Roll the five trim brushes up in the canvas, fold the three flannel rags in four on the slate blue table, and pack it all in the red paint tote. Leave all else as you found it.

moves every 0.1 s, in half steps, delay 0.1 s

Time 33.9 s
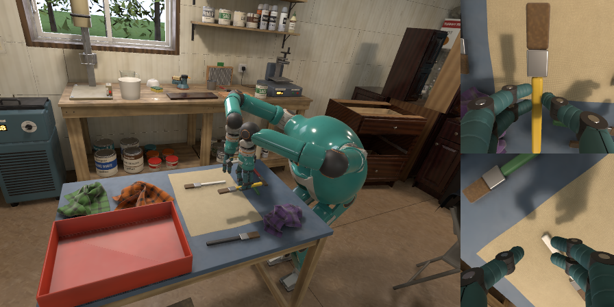C528 R518655508500600500475500403033t500475645i512525647m488524647e517590582 L529645460500600500459500591010t500513645i512486646m488487647e594594428

R548500523500536500500
R547500524500536500500
R548500523500536500500
R548500523500536500500 L498500503
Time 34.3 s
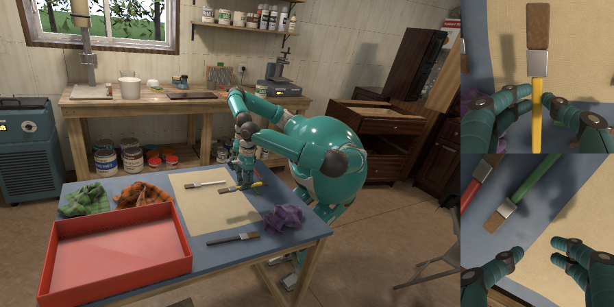C528 R527655513499600500454500411033t500475645i512525647m488524647e518588586 L529645460500600500459500591010t500513645i512486646m488487647e594594428

R548500523500534500500 L486502512
R548500523498534499500 L469506524
R547500522498536499500e509480512 L449510539
R548500523501536498500 L435512550
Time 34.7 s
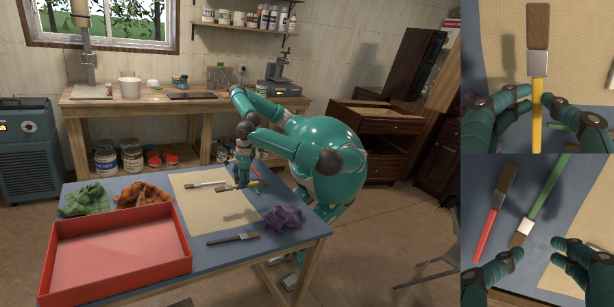C528 R538655518500600500432499426033t500475645i512525647m488524647e519585589 L524646464500600500459500591010t500513645i512486646m488487647e591595430

R548500523500534500500 L431510555
R548500523500534500500 L431510555
R548500523500536500500 L430512557
R547502522500536500500 L431516555
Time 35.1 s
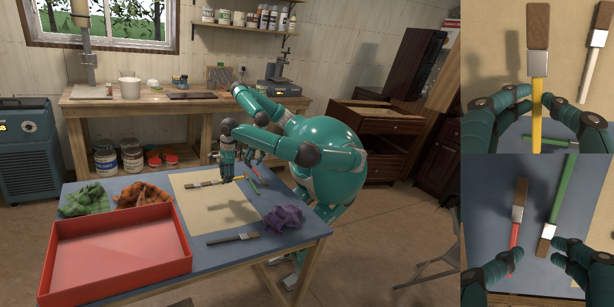C528 R548655523499600500416500446033t500475645i512525647m488524647e521581590 L509648475501600500459500591010t500513645i512486646m488487647e578597445

R541506519500530500500 L439526548
R533512516498524499500 L449538539
R519526508498514499500e501500493 L470544522
R506534502501506498500e496506489 L488542509
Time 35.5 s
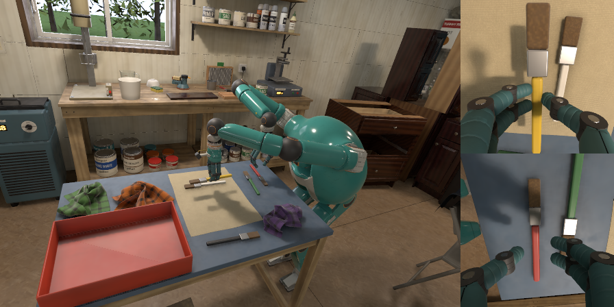C528 R556657527499600500406499465033t500475645i512525647m488524647e522579590 L496654485500600500459500591010t500513645i512486646m488487647e568602464

R502526501 L498526499
R500510500500500500500
L500500500
hold
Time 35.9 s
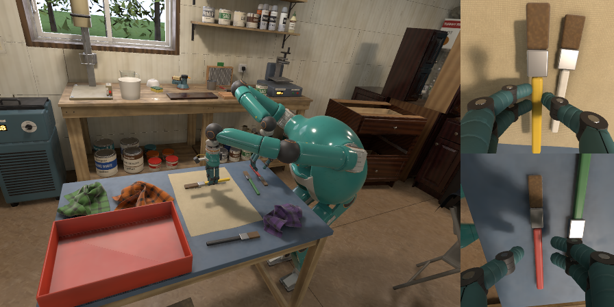C528 R557661527500600500406500466033t500475645i512525647m488524647e521580589 L495658485500600500459500591010t500513645i512486646m488487647e567605465

R500502500 L501502498
R497512500 L501512498
R494524501 L500522500500504500500
R494532501 L498532499500506500500
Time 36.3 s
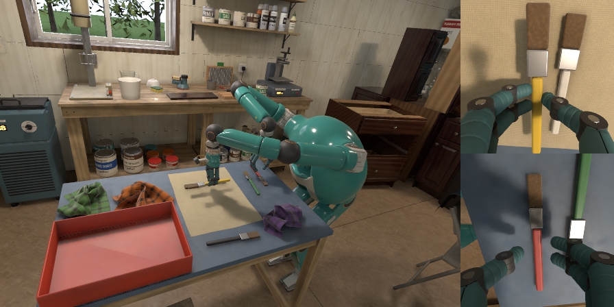C528 R556663527500600500406500466033t500475645i512525647m488524647e521580589 L496660485500600500460500592010t500513645i512486646m488487647e567606465

R497532500 L500536500500506500500
R500526500 L500528500
R500518500 L500518500
R500512500 L500510500
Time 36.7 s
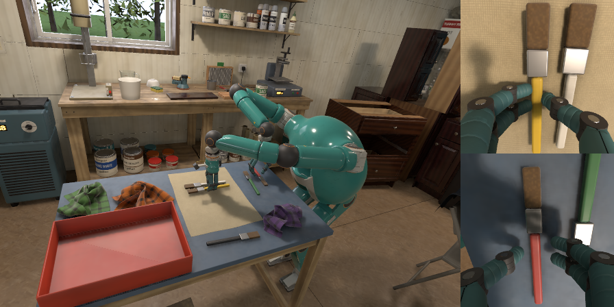C528 R556669527500600500406500466033t500475645i512525647m488524647e519584587 L495667485500600500463500593010t500513645i512486646m488487647e567609464

R500508500 L500508500
R500504500
hold
hold
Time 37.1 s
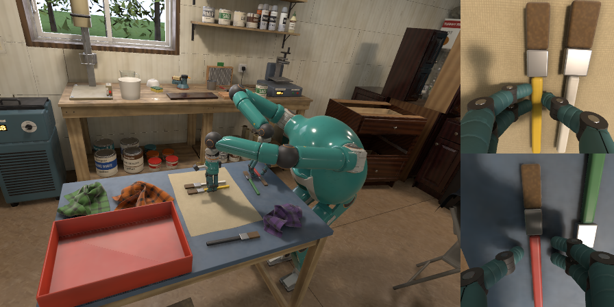C528 R556670527500600500406500466033t500475645i512525647m488524647e519585586 L495668485500600500463500593010t500513645i512486646m488487647e567610464

Rt500505500i500495500m500494500 L500498500t500493497m500506498
Lt500499499i500501499m500501499
Rt500505500i500495500m500494500 L500498500t500506500i500495500m500494500
Rt500505500i500495500m500494500 L500498500t500508500i500493500m500492500
Rt500505500i500495500m500494500 Lt500508500i500493500m500492500
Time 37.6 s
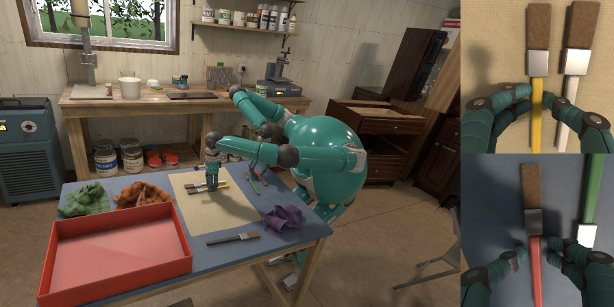C528 R556670527500600500406500466022t500480645i512520647m488519647e519585586 L495668485500600500463500593015t500516645i512484646m488484647e567610464

Rt500505500i500495500m500494500 Lt500504500i500496500m500496500
Rt500505500i500495500m500494500
Rt500505500i500495500m500494500
Rt500499500i500495500m500499499
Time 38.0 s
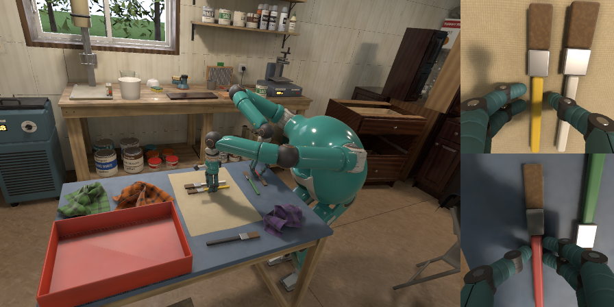C528 R556670527500600500406500466012t500485646i512514647m488513647e519585587 L495668485500600500463500593026t500522645i512479646m488479647e567610464

Rt500502500i500499500m500497499
Rt500505498i500497499m500495498
Rt500510496i500496497m500493497
Rt500511496i500493497m500491497
Rt500510496
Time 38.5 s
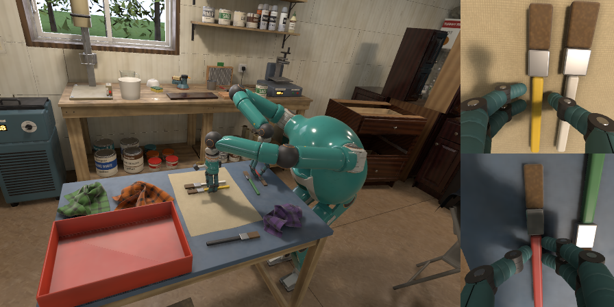C528 R556670527500600500406500466010t500485646i512513647m488512647e519585587 L495668485500600500463500593026t500522645i512479646m488479647e567610464

hold
hold
R500482500 L500482500t500501500i500499500m500499500
R500460500 L501462498t500504500i500497500m500497500
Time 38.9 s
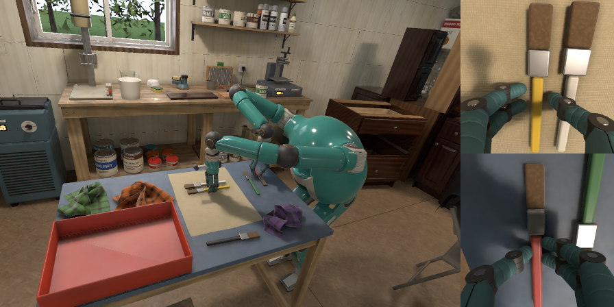C528 R556670527500600500406500466009t500486646i512513647m488512647e519585587 L495668485500600500463500593026t500522645i512479646m488479647e567610464

R497436500 L505440491
R494424498500498500500e519460525 L509432479i500497500m500497500
R481436495500492500500 L516450454
R471458492501484498500 L526478431500502500500
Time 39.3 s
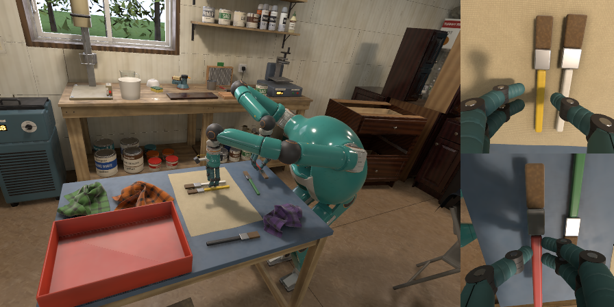C528 R554656527500600500406500465009t500486646i512513647m488512647e522578592 L497655482499600500463500593033t500526646i512476646m488476647e569603460

R465480490501474498500 L529496418
R465492490500466500500 L529500418
R462498490500464500500 L530500420
R456500488500466500500 L532500421
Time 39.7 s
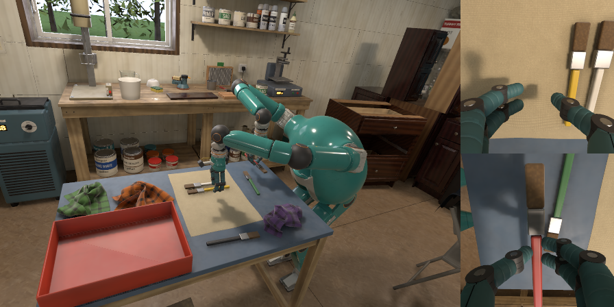C528 R548652525500600500414500449009t500486646i512513647m488512647e521579594 L503654467499600500463500593034t500526646i512475646m488475647e574602448

R453500488502466501500 L530500420
R453500488502464501500 L530500420500502500500e538494451
R452500487500464500500 L532500421e538490456
R452500487500464500500 L530500420e537496460
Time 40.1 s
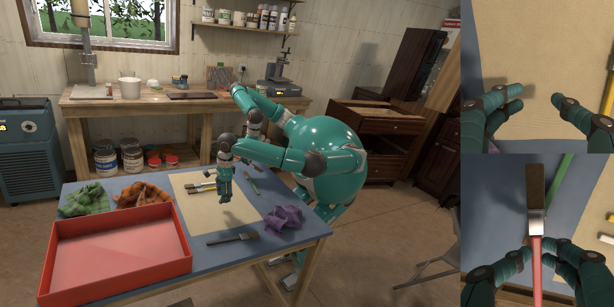C528 R538652523500600501430500429009t500486646i512513647m488512647e520583594 L510654450499600500464500593034t500526646i512475646m488475647e583602437

R453500488500464500500 L530500420
R454500487500464500500 L532500418t500501500i500499500m500499500
R454500484500464500500e496508492 L532498421
R455500480500466500500e497506488 L532502421500502500500
